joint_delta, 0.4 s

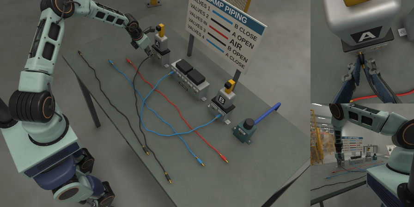R joints -47 60 -37 82 45 28 -5, 670 238 67, 41 1 -91, 1 -100 0, 12. Torso joints 437. Base. Camera 79 -606 1008, 35 47 -81, 80 -59 0

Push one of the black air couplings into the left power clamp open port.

R511518498468501488505488 B500500500
